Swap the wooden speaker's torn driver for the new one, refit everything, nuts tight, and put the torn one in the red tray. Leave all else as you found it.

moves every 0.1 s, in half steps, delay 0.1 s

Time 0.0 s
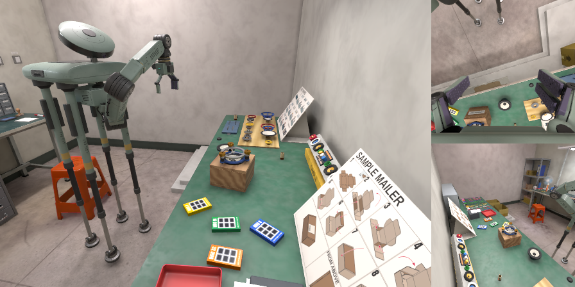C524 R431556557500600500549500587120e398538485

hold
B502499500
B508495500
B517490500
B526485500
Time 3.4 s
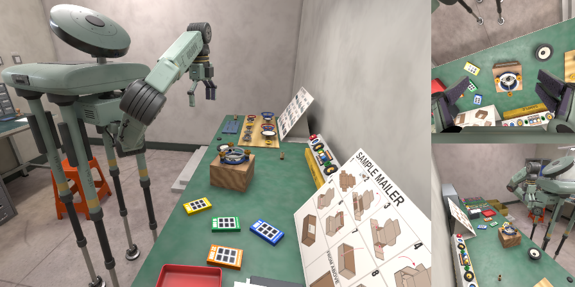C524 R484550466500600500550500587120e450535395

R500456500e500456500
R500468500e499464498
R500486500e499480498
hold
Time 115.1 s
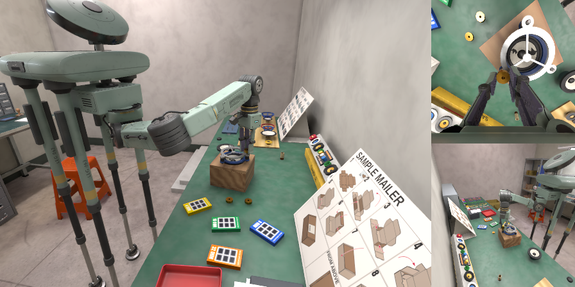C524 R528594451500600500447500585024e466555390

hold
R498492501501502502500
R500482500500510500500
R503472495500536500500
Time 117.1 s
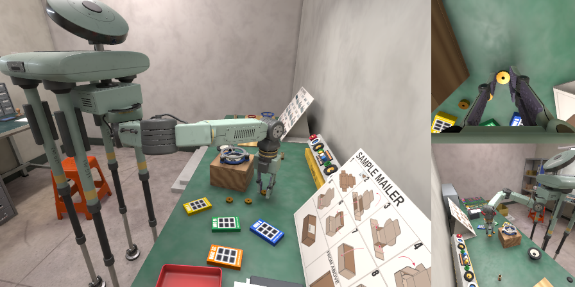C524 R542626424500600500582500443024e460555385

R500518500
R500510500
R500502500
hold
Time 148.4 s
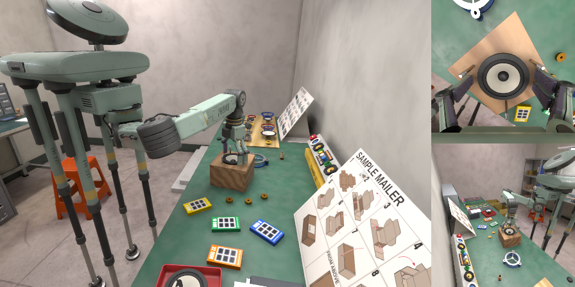C524 R514607457500600500552500415111e460555385

R500464500
R501450502
R504442507500500500509
R520452527
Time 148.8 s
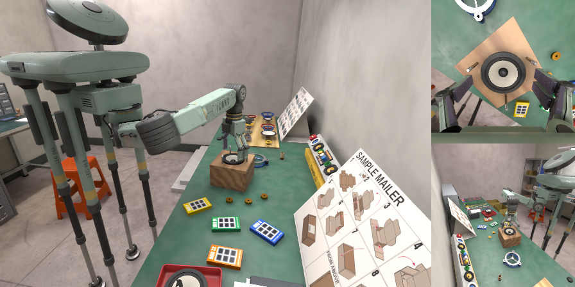C524 R515600457500600500552500415111e460552386

R539466549
R555486569
R562502578
R566508585
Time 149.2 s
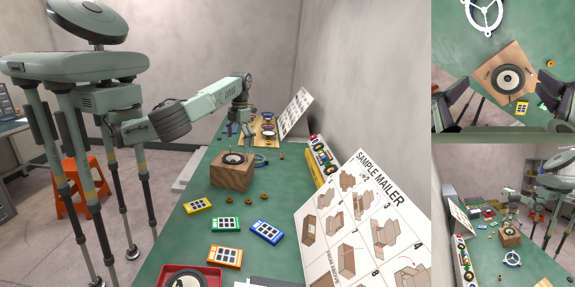C524 R522593466499600500552500415120e469547395

R569512586
R565526581
R556542571
R543568556
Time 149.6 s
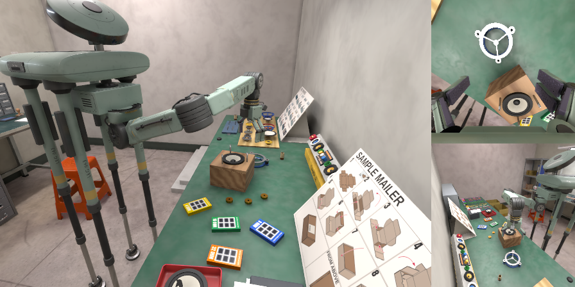C524 R536596484499600500552500415120e483548413

R533588541
R522598525e523552514
R513590517e516550506
R507570510e512538505
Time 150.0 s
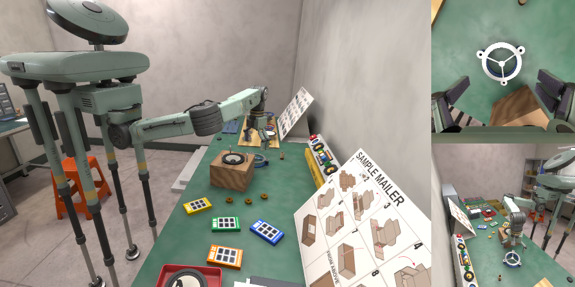C524 R543612494499600500552500415120e490556421

R506546507
R502520501
R500506500
hold
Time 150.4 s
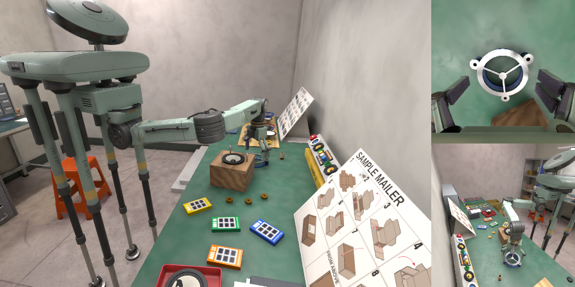C524 R545623495500600500552500415120e492562422

hold
R501514502
R501530502
R501538502
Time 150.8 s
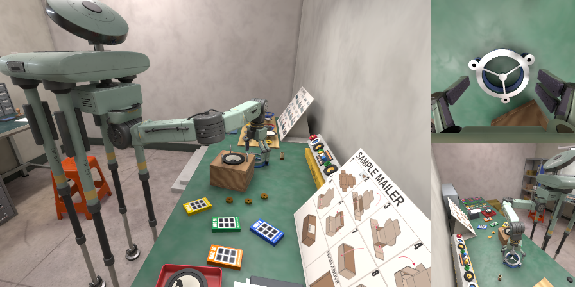C524 R545625496500600500552500415120e492562422

R500536500
R498528501
R500520500
hold
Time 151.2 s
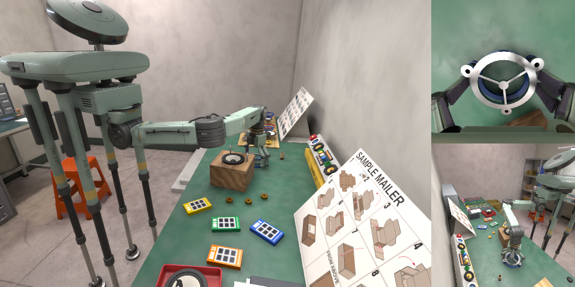C524 R545632496500600500552500415120e493566422

hold
R500500500500500500478
hold
hold
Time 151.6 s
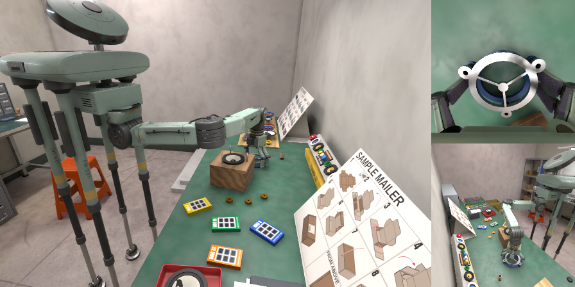C524 R545633496500600500552500415117e493566422

hold
hold
hold
hold
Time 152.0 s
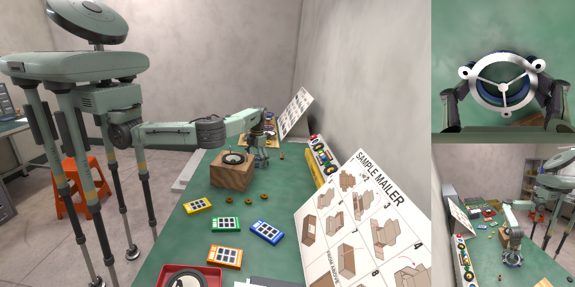C524 R545633496500600500552500415104e493566422

R500500500500500500492
hold
hold
hold
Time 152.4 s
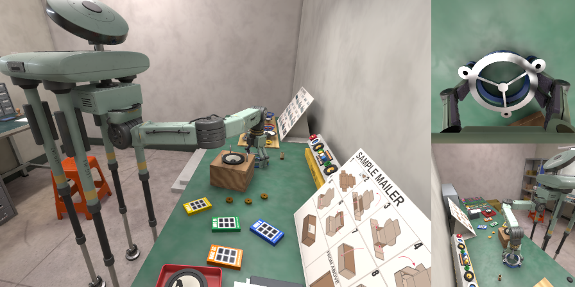C524 R545633496500600500552500415104e493566422

hold
R500488500
R499472498
R497454497
R494440495
R493424491
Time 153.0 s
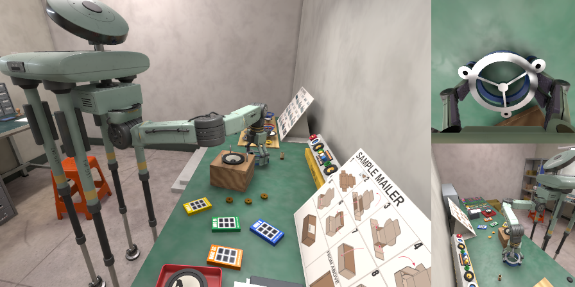C524 R544628495500600500552500415104e492564422

R490414486
R486412481
R481416478
R478420473
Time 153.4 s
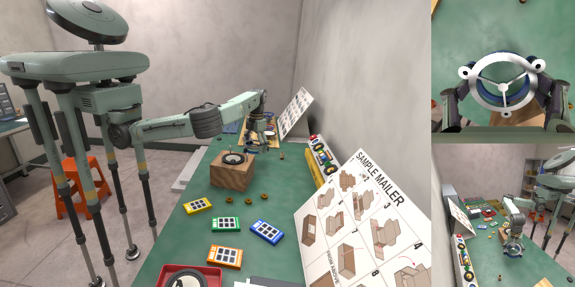C524 R542611493500600500552500415104e489555419

R477432471
R480450473
R483466478
R482480474
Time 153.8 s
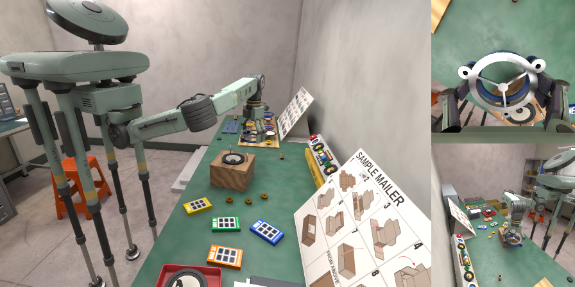C524 R538596487500600500552500415104e484548415

R475490470
R467492457
R458490448
R451490437
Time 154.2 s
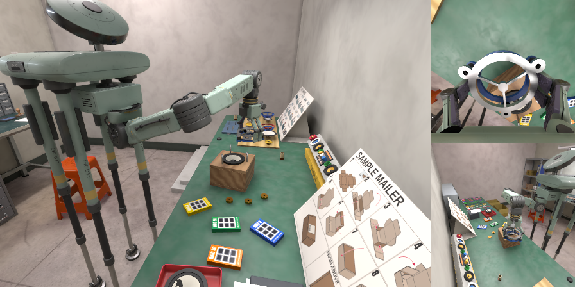C524 R532593480500600500552500415104e479546408

R447490430e446504436
R447492430e445508439
R450496435
R458508450
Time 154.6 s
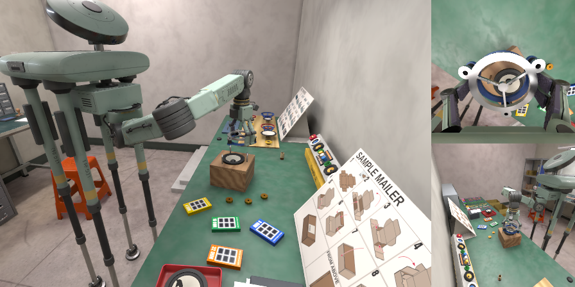C524 R521591466500600500552500415104e468546394

R471520463
R484524480
R493522491
R499512498
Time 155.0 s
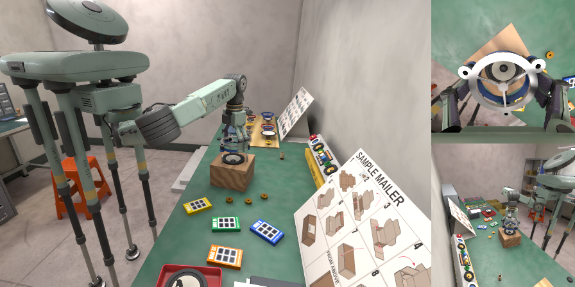C524 R514594457500600500552500415104e460549387

hold
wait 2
R500500500
R502504499
R502508501
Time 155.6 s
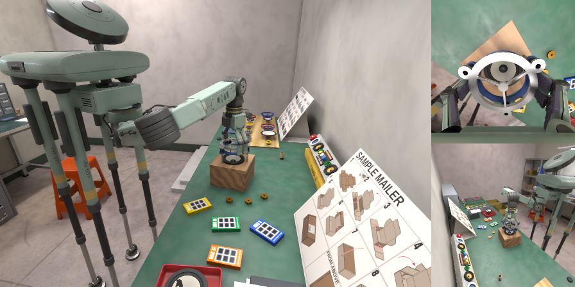C524 R514596457500600500552500415104e460550387

R501510502
R500510500
R499510498
R500510500
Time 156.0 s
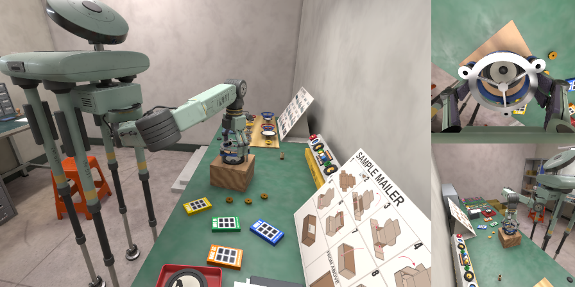C524 R515598457500600500552500415104e460551386

R500510500
R500510500
R500510500
R500512500
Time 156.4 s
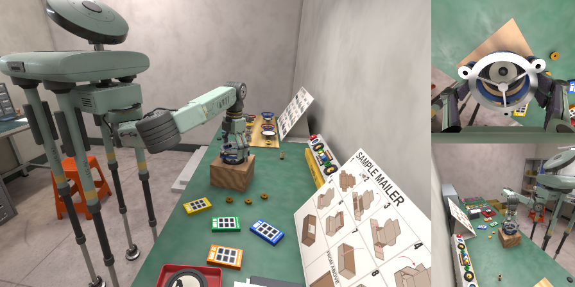C524 R515601457500600500552500415104e460552386

R500512500
R500510500
R500510500
R500510500
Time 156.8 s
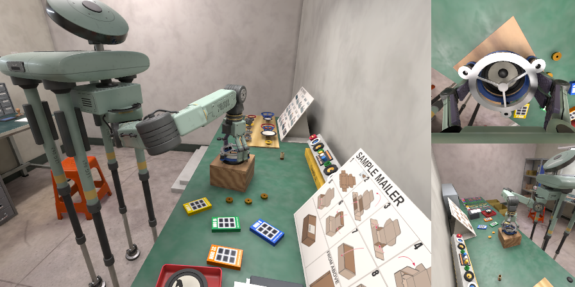C524 R515603457500600500552500415104e460553386

R500510500
R500510500
R500510500
R500508500
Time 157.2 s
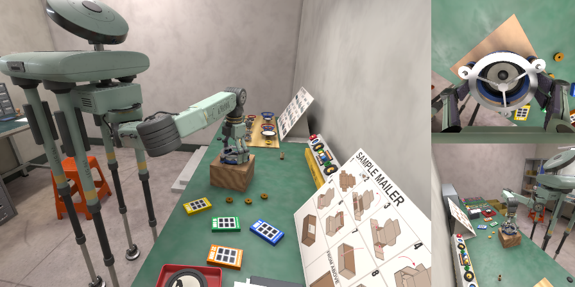C524 R515606457500600500552500415104e460554385

R500500500
hold
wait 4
R500500500500500500516
hold
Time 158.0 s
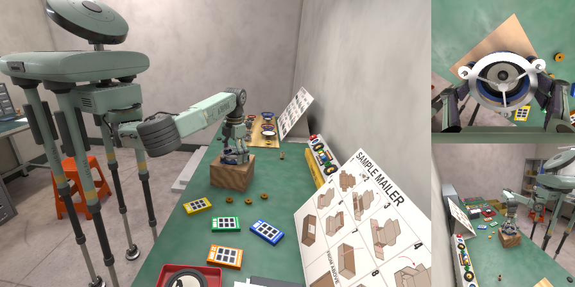C524 R515606457500600500552500415104e460554385

hold
hold
hold
hold
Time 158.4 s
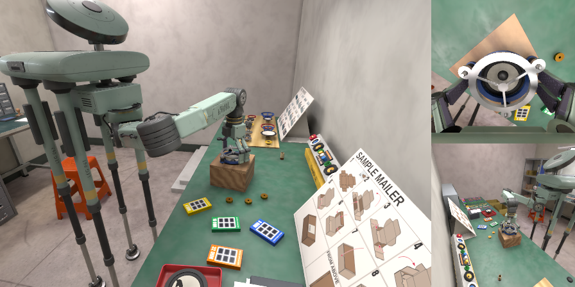C524 R515606457500600500552500415120e460554385

hold
R500488500
R500472500
R501452498
R506440492500500500460
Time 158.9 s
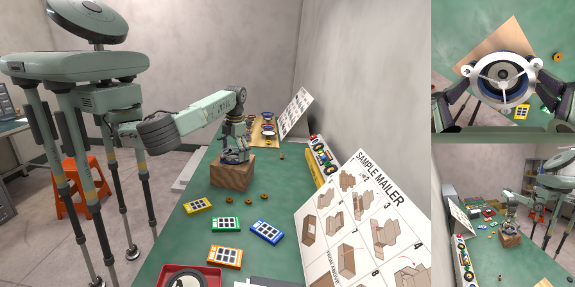C524 R515603457500600500552500415120e460553386

R521444473500500500460
R541460449500500500460
R557478430500500500460
R566492419500500500460
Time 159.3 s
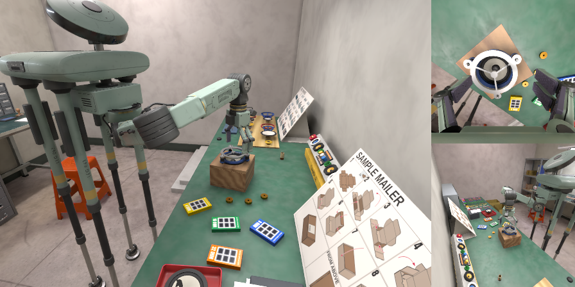C524 R519592451500600500552500415109e459549386

R569502416498500501460
R569508416498500499460
R562522426499500498460
R547542441499500498465
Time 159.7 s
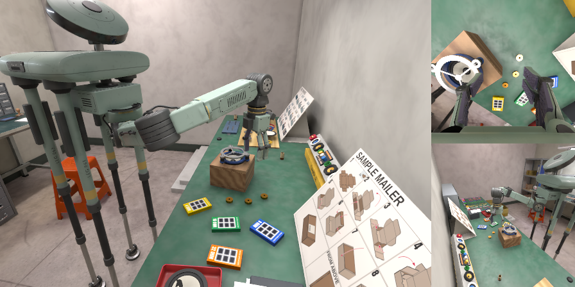C524 R534591434499600500552501415073e460551386

R533566461
R521590477
R510602491
R501602498
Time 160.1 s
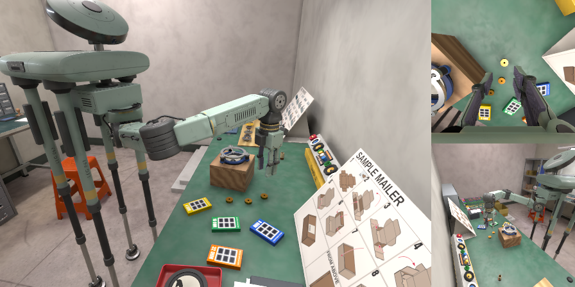C524 R542604424500600500552500415038e462558385

R498582501
R500554500
R500530500
hold
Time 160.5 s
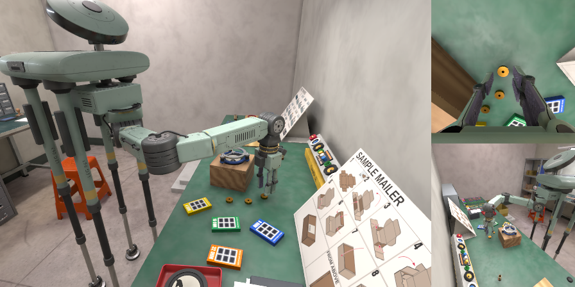C524 R542622424500600500552500415038e461566383

R500502500
hold
hold
R500508500e502512499
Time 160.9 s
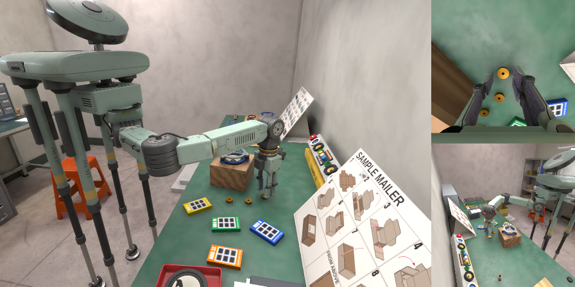C524 R542624424500600500552500415038e461567383

R501522502
R501528502
R501524502
R500516500
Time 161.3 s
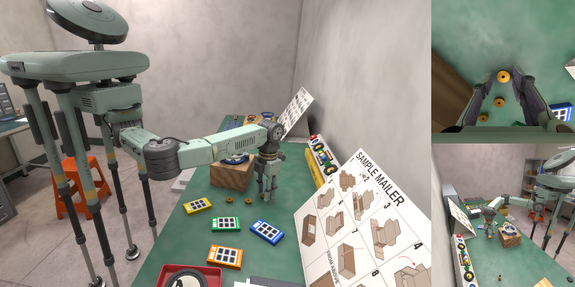C524 R542628424500600500552500415038e461570383

hold
hold
R500500500500500500482
hold
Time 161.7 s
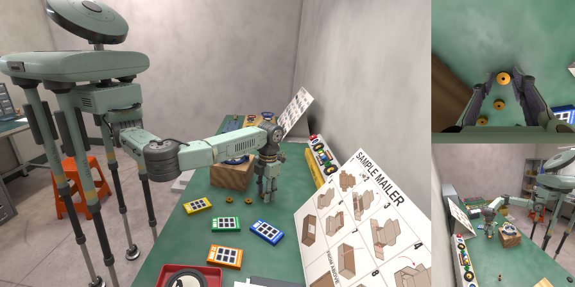C524 R542629424500600500552500415038e461571383

hold
hold
hold
hold
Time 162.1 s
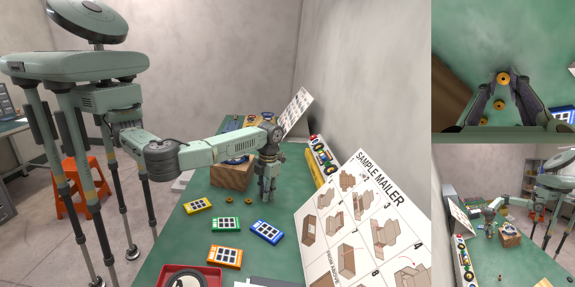C524 R542630424500600500552500415024e461571383

hold
R500500500500500500495
hold
hold
hold
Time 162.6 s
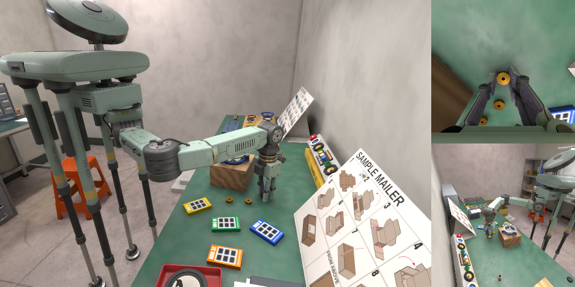C524 R542630424500600500552500415024e461571383

hold
R500484500500494500500
R500468500500482500500
R499454502500452500500
R496446509500420500500
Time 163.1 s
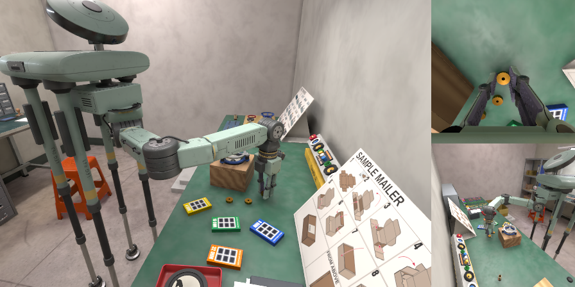C524 R542625424500600500561500420024e461569383

R492440517500402500500
R490436522500398500500
R485432527501396502500
R484434530498400501500e505466511
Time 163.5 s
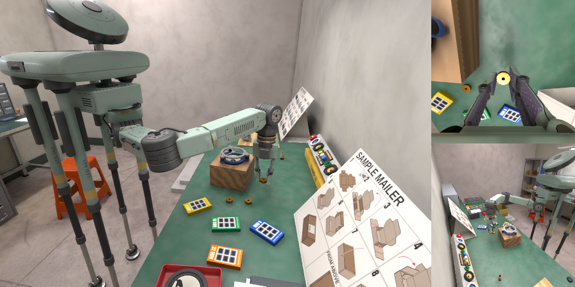C524 R540612428501600500598500480024e462564384

R484438532500398500500e501454512
R486444529501400502500
R486448529500398500500e501466512
R486454529500400500500e499462513
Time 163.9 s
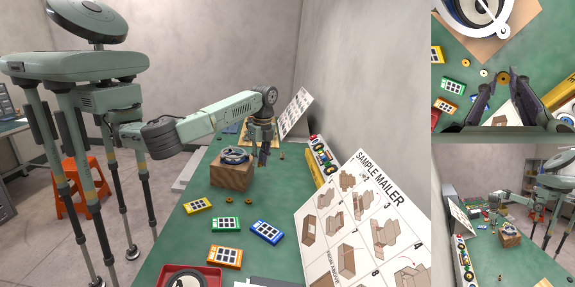C524 R537599434500600500585500553024e462556386

R481456537500400500500
R479462543501400502500
R476472548500396500500e510488512
R476482548500398500500e506480513
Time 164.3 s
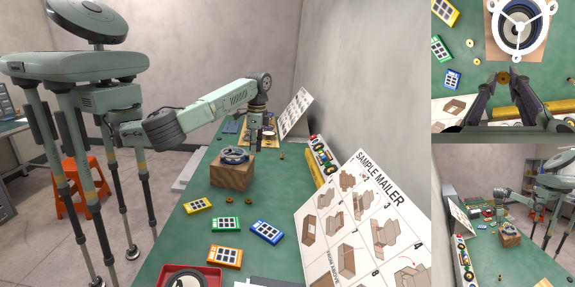C524 R533590443500600500526500597024e463552388

R479496542500400500500e509498508
R484512532500404500500
R492524517501426502500
R496524507501450502500
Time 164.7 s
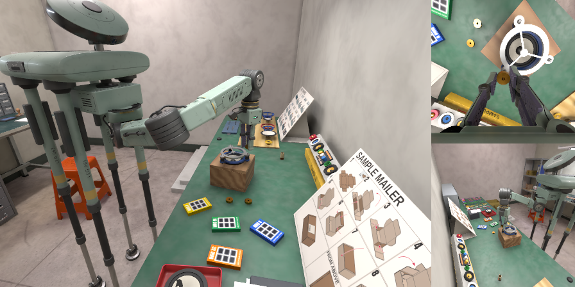C524 R528590451500600500456500590024e465551390

R499514502500476500500
hold
hold
hold
R500500500500496500500
